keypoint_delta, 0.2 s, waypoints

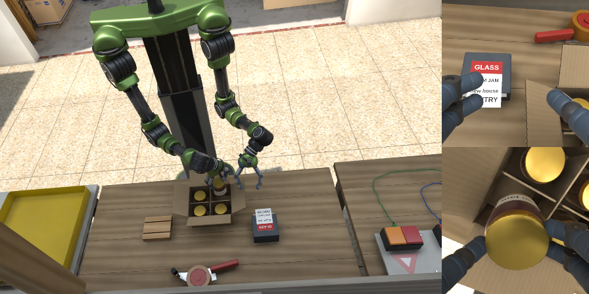R -161 1291 862, -1 100 0, -82 -1 -58, 49, tips 0 -33 145, 12 33 146, -12 34 146. L -15 1242 797, -3 69 -73, -100 0 4, 59, tips 0 38 145, 12 -38 146, -12 -38 146. Base. Camera 2273, -9 76 64, 99 12 0

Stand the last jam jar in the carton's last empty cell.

R500541500486499492510499509t500527491i500478494m500477494 L500500500495500500504500500t500500500i500500500m500500500 B500500500
